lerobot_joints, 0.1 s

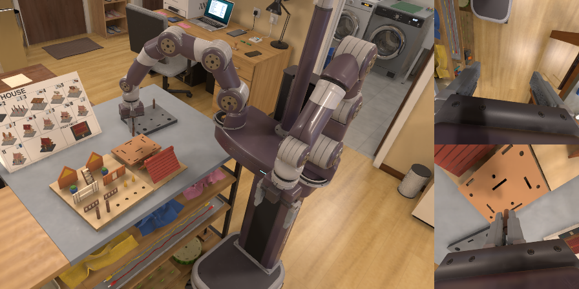R joints 61 30 42 75 1 34 47, 260 -552 122, 0 2 -100, 95 -32 -1, 11. L joints 4 -4 12 133 1 39 -5, 302 203 298, 0 -1 -100, 0 100 -1, 94. Torso joints 835. Base. Camera 904 459 1013, -60 -49 -63, -70 71 11
{"right_j1.pos": 61.5, "right_j2.pos": 29.6, "right_j3.pos": 41.9, "right_j4.pos": 75.3, "right_j5.pos": 1.0, "right_j6.pos": 34.2, "right_j7.pos": 46.5, "right_grip.pos": 11, "left_j1.pos": 4.1, "left_j2.pos": -4.5, "left_j3.pos": 12.0, "left_j4.pos": 133.2, "left_j5.pos": 0.6, "left_j6.pos": 39.0, "left_j7.pos": -4.6, "left_grip.pos": 100, "t1.pos": 834.5, "forward.pos": 0.0, "left.pos": 0.0, "turn_left.pos": 0.0}

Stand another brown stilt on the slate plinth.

{"right_j1.pos": 67.9, "right_j2.pos": 34.1, "right_j3.pos": 39.6, "right_j4.pos": 70.8, "right_j5.pos": 0.2, "right_j6.pos": 36.2, "right_j7.pos": 39.9, "right_grip.pos": 0, "left_j1.pos": 4.0, "left_j2.pos": -4.5, "left_j3.pos": 12.0, "left_j4.pos": 133.3, "left_j5.pos": 0.5, "left_j6.pos": 39.0, "left_j7.pos": -4.4, "left_grip.pos": 100, "t1.pos": 834.6, "forward.pos": 0.0, "left.pos": 0.2, "turn_left.pos": 0.0}
